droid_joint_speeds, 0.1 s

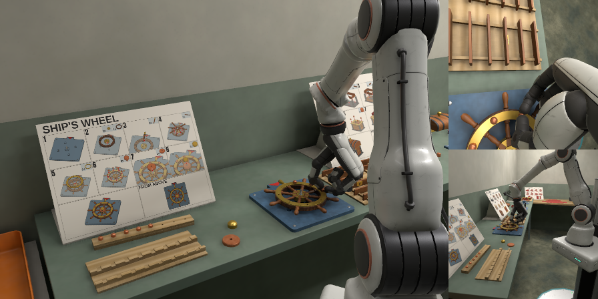R joints 65 18 109 -31 65 89, 272 -476 36, 42 12 -90, -86 -25 -44, 0, tips 24 53 155, 27 78 156, 9 64 88, -14 61 80, -32 60 72. Torso joints 508. Base. Camera 81 583 603, 39 -84 -38, -91 -42 -1

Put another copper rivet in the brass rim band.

[-0.02, 0.00, 0.01, 0.00, -0.01, 0.02, 1.00, 0.000, 0.000, 0.000, 0.000, 0.000, 0.000, 0.000, 0.000, 0.000, 0.000, 0.000, 0.000, 0.000, 0.000, 0.000, 0.000, 0.000, 0.000, 0.00]
